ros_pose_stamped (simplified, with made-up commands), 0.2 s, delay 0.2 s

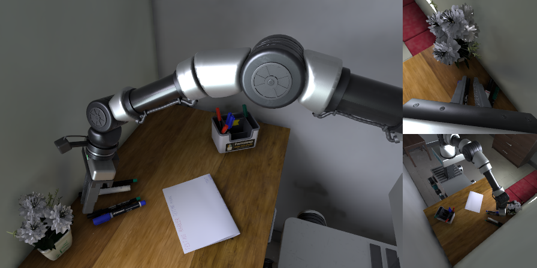R 769 101 53, 27 27 -92, 71 -70 0, 22. Camera 343 445 670, 26 -73 -64, -94 -34 1
pose: {position: {x: 0.7692, y: 0.1010, z: 0.0528}, orientation: {x: -0.905, y: -0.379, z: -0.181, w: 0.074}}
gripper: {position: 0.0216}

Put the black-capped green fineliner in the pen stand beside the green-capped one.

pose: {position: {x: 0.7770, y: 0.1076, z: 0.0218}, orientation: {x: -0.905, y: -0.379, z: -0.181, w: 0.074}}
